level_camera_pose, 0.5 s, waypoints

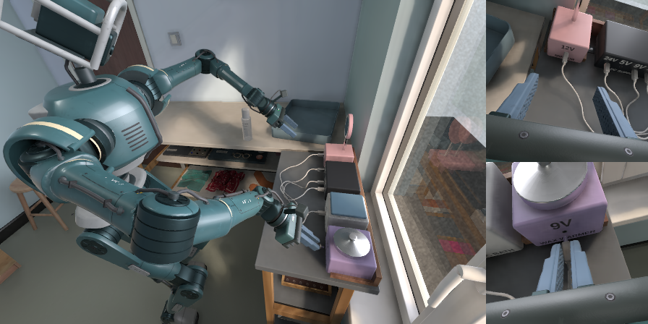R 145 573 369, 70 69 -20, -28 1 -96, 11. L 169 466 835, 72 67 -20, -25 -1 -97, 70. Base. Camera 620, -6 59 80, 100 10 0
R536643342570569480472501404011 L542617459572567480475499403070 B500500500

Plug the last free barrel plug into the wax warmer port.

R540643341570569480472501404006
